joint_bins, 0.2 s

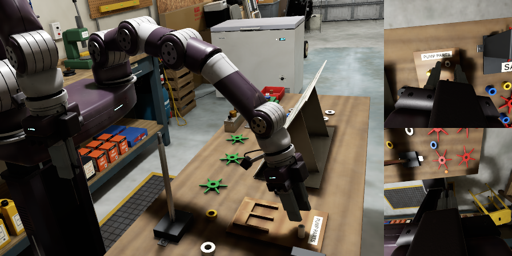R joints 16 -8 25 132 0 31 -20, 278 -250 1078, 0 0 -100, 8 -100 0, 5. L joints -16 76 12 41 0 31 0, 662 14 878, 33 -9 -94, -28 -96 -1, 34. Torso joints 794. Base. Camera 768 -629 1385, -44 80 -40, 89 44 -11

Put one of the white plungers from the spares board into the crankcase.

128 128 128 128 128 128 128 0 128 149 118 110 130 132 129 93 128 128 128 128
